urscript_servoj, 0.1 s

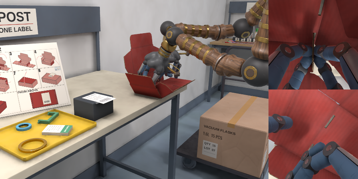R joints 30 39 -75 84 34 -99 -33, 663 -105 885, -1 -10 -100, 21 97 -10, 169, tips 0 -64 177, -25 0 112, 0 125 171, 17 0 147. L joints -6 2 -12 106 -13 -79 -19, 674 127 909, 52 7 -85, -70 60 -38, 6, tips 0 13 177, 12 -1 178, 1 -13 178, -12 0 178. Torso joints 533. Base. Camera -36 1197 1264, 56 -78 -29, -81 -59 0
servoj([0.5255, 0.6769, -1.3133, 1.4716, 0.5878, -1.7260, -0.5807]) # right
rq_move(34) # right
set_thumb([0.000, -0.064, 0.177]) # right
set_index([-0.025, 0.000, 0.112]) # right
set_middle([0.000, 0.125, 0.171]) # right
set_ring([0.017, 0.000, 0.147]) # right
servoj([-0.0966, 0.0354, -0.2039, 1.8475, -0.2248, -1.3753, -0.3372]) # left
rq_move(248) # left
set_thumb([0.000, 0.013, 0.177]) # left
set_index([0.012, -0.001, 0.178]) # left
set_middle([0.001, -0.013, 0.178]) # left
set_ring([-0.012, 0.000, 0.178]) # left
set_torso([0.533])
set_base([0.000, 0.000, 0.0000])

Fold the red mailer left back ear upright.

set_index([-0.026, 0.000, 0.113]) # right
set_middle([0.001, 0.125, 0.171]) # right
set_ring([0.020, 0.000, 0.142]) # right
servoj([-0.0949, 0.0362, -0.2023, 1.8416, -0.2215, -1.3749, -0.3404]) # left
rq_move(255) # left
set_thumb([0.001, 0.007, 0.174]) # left
set_index([0.004, 0.002, 0.174]) # left
set_middle([0.001, -0.002, 0.172]) # left
set_ring([-0.004, -0.004, 0.174]) # left
set_base([0.000, 0.000, 0.0003])
